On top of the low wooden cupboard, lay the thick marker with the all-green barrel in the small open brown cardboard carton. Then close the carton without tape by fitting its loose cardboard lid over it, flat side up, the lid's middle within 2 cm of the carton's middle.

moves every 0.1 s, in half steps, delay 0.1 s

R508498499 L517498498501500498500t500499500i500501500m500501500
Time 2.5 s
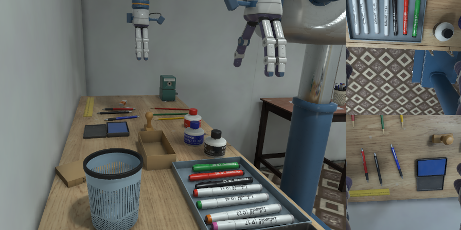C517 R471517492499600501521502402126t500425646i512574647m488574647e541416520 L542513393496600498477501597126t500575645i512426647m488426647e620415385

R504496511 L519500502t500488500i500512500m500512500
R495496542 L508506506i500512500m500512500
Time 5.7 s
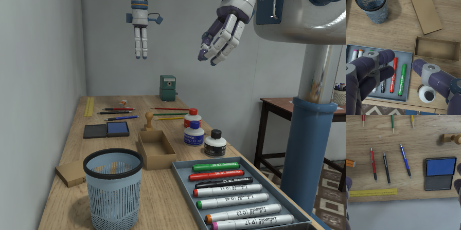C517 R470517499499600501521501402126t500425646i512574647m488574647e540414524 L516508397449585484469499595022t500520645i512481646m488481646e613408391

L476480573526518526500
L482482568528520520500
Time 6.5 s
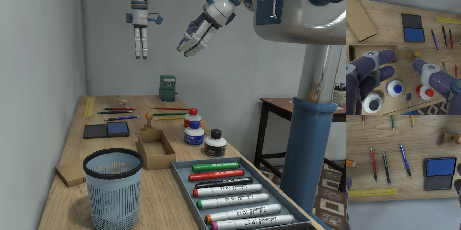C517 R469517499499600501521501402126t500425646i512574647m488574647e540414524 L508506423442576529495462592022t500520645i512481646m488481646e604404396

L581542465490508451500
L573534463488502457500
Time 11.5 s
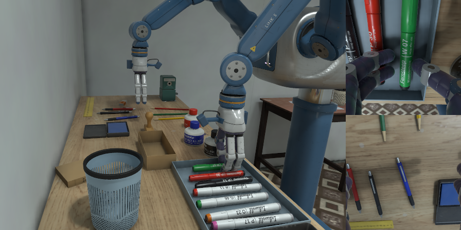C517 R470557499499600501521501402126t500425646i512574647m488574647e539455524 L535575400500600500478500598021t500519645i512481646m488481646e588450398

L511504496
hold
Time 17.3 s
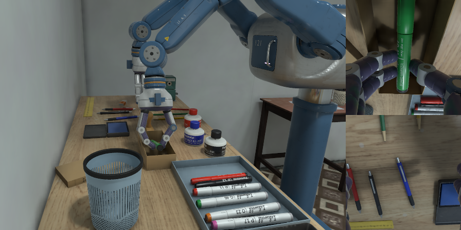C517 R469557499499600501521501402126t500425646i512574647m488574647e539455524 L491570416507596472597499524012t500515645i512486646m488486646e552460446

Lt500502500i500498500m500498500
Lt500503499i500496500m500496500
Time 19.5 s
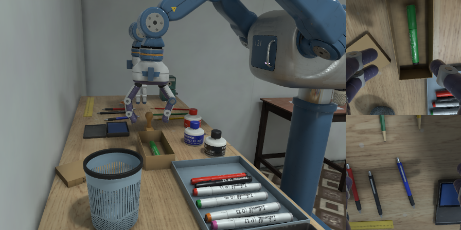C517 R469557499499600501521501402126t500425646i512574647m488574647e539455524 L485552417498600497600502504076t500548646i512455647m488455647e559451437

L477498484492540504500
L477498484493538505500
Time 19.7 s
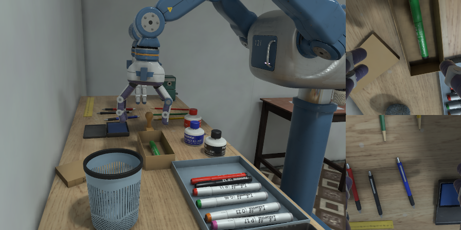C517 R469557499499600501521501402126t500425646i512574647m488574647e539455524 L482552415496600494599503489094t500556645i512446647m488446647e558453437

L477500484493538505500
L477502481492538504500
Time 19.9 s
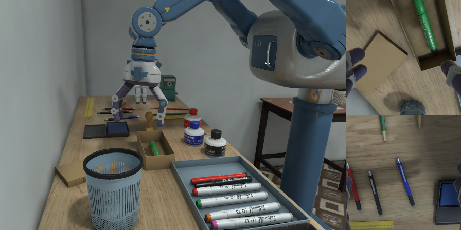C517 R469557499499600501521501402126t500425646i512574647m488574647e539455524 L479552413494600493597504475095t500557645i512445647m488445647e557454436

L477504481492536504500
L477506481493538505500
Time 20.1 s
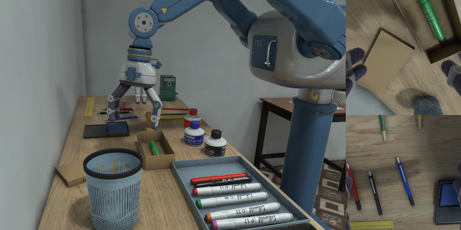C517 R469557499499600501521501402126t500425646i512574647m488574647e539455524 L475552411492599491592504462096t500557645i512445647m488445647e556456436

L475506483493538505500
L474510482493538505500
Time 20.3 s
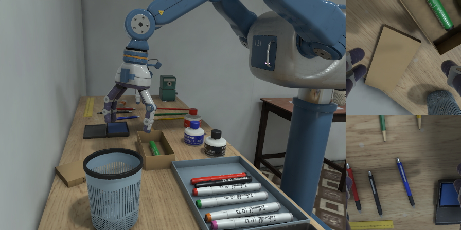C517 R469557499499600501521501402126t500425646i512574647m488574647e539455524 L472553409489599491586505449096t500557645i512444647m488445647e554459435

L477514481492536504500
L479520481493536502500
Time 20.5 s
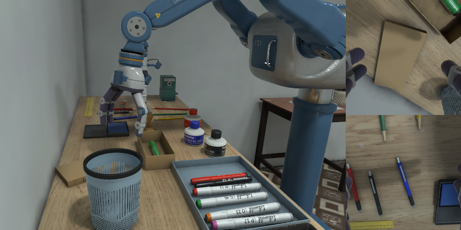C517 R469557499499600501521501402126t500425646i512574647m488574647e539455524 L469555407486599490578504438096t500557645i512444647m488445647e553462434

L484524485493534502500
L495518491496522502500
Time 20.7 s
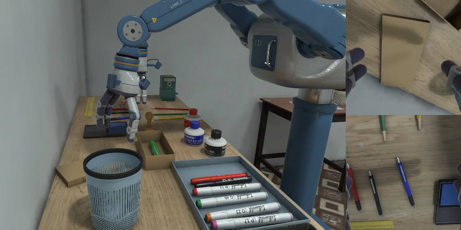C517 R469557499499600501521501402126t500425646i512574647m488574647e539455524 L466557405485598490569503428096t500557645i512444647m488445647e551466433

hold
hold
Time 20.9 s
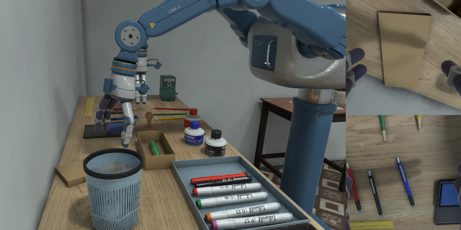C517 R469557499499600501521501402126t500425646i512574647m488574647e539455524 L464559404484598489564503423096t500557645i512444647m488445647e550469432

hold
hold
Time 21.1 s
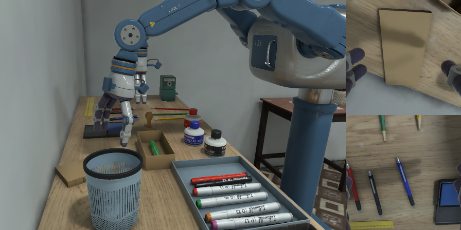C517 R469557499499600501521501402126t500425646i512574647m488574647e539455524 L464558404483598489564503423096t500557645i512444647m488445647e551469432

hold
hold
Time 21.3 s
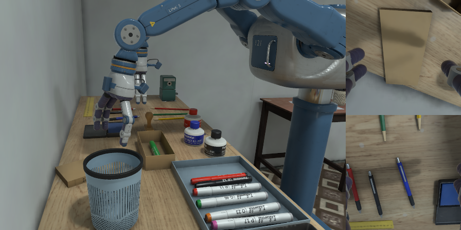C517 R469557499499600501521501402126t500425646i512574647m488574647e539455524 L464558404483598489564503424096t500557645i512444647m488445647e551469432

L513504506
hold
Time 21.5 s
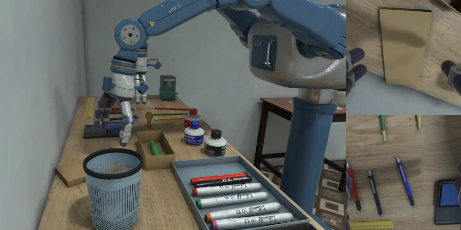C517 R469557499499600501521501402126t500425646i512574647m488574647e539455524 L464558404483598489564503424096t500557645i512444647m488445647e551469432

hold
hold
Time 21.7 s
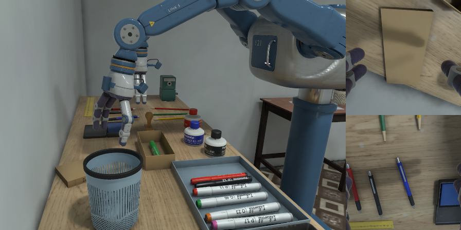C517 R469557499499600501521501402126t500425646i512574647m488574647e539455524 L463558404482598489564503424096t500557645i512444647m488445647e550469432

L516530505
L516552505
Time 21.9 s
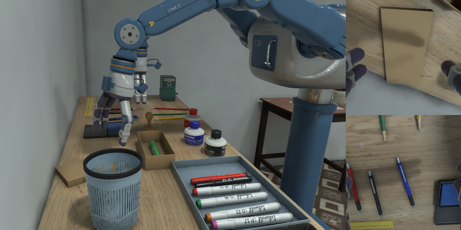C517 R469557499499600501521501402126t500425646i512574647m488574647e539455524 L463558404482598489564503424096t500557645i512444647m488445647e550469432

L516556505
L515548504
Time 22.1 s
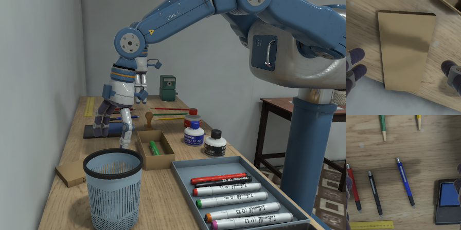C517 R469557499499600501521501402126t500425646i512574647m488574647e539455524 L463564404483598489564503424096t500557645i512444647m488445647e549472432

L518542504501500498500
L519542505
